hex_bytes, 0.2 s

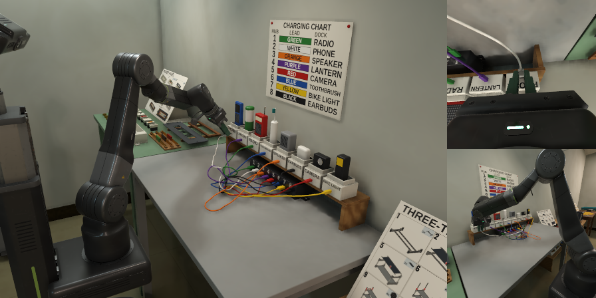R 19 488 1492, 51 82 27, -47 0 88, 11. Base. Camera 610, 0 36 93, 100 -1 0

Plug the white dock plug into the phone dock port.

7DC7FE815800800800FFF800800800
